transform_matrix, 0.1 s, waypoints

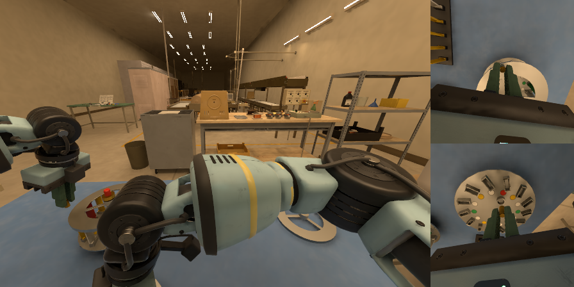R 351 134 84, -14 22 -97, -87 -49 1, 10. L 552 381 159, 2 26 -97, 99 -10 -1, 11. Base. Camera 228 -4 433, 94 -4 -35, -5 -100 0
right matrix: 0.472 -0.870 -0.140 0.351 -0.842 -0.492 0.220 0.134 -0.261 0.014 -0.965 0.084; gripper: 0.010
left matrix: 0.102 0.995 0.021 0.552 0.960 -0.104 0.259 0.381 0.259 -0.007 -0.966 0.159; gripper: 0.011
base: 0.000 0.000 0.000

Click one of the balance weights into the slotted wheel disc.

right matrix: 0.475 -0.868 -0.143 0.352 -0.840 -0.496 0.220 0.133 -0.262 0.016 -0.965 0.071; gripper: 0.000
left matrix: 0.112 0.993 0.030 0.552 0.958 -0.116 0.261 0.381 0.263 -0.001 -0.965 0.159; gripper: 0.000
base: 0.000 0.000 -0.001
